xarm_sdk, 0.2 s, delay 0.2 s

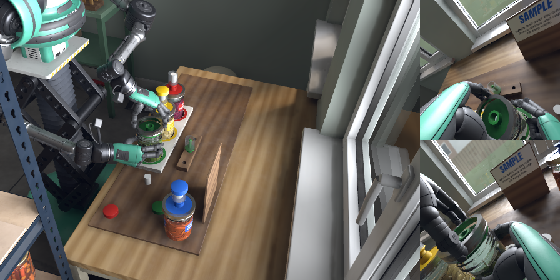R 418 -162 85, 25 92 -31, 97 -26 0, 74, tips 15 3 125, 24 92 126, 6 92 126, -10 42 56, -22 42 51. L 421 -156 161, 1 0 -100, -91 -42 -1, 83, tips 15 2 124, 24 -95 125, 6 -96 125, -10 -43 56, -22 -42 51. Base. Camera 806 -1078 963, -14 74 -65, 97 25 7
right.set_servo_cartesian([418.2, -162.4, 85.1, 179.3, -72.2, 75.5])
right.set_gripper_position(651)
right.move_thumb(15.5, 3.5, 125.0)
right.move_index(24.0, 92.3, 125.9)
right.move_middle(6.4, 91.7, 125.5)
right.move_ring(-10.3, 42.3, 56.3)
right.move_little(-21.7, 41.6, 51.3)
left.set_servo_cartesian([420.7, -155.6, 160.5, -179.7, -0.1, -64.9])
left.set_gripper_position(733)
left.move_thumb(14.6, 2.2, 124.4)
left.move_index(23.8, -95.4, 125.5)
left.move_middle(6.2, -95.8, 125.3)
left.move_ring(-10.0, -42.9, 56.0)
left.move_little(-21.8, -42.0, 51.0)
base.move(0.0, 0.0, 0.0)

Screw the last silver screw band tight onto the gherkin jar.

right.set_servo_cartesian([418.0, -162.4, 85.0, 179.3, -72.2, 75.6])
right.set_gripper_position(522)
right.move_thumb(17.2, 38.2, 120.9)
right.move_index(22.6, 72.9, 125.7)
right.move_middle(6.1, 74.3, 123.4)
right.move_ring(-10.7, 42.6, 55.8)
right.move_little(-21.3, 41.6, 51.2)
left.set_servo_cartesian([421.1, -155.4, 149.9, -179.7, 0.0, -64.9])
left.set_gripper_position(603)
left.move_thumb(16.8, -33.1, 122.8)
left.move_index(22.1, -75.9, 126.3)
left.move_middle(6.2, -78.6, 124.0)
left.move_ring(-10.3, -42.4, 56.2)
left.move_little(-21.3, -41.5, 51.4)
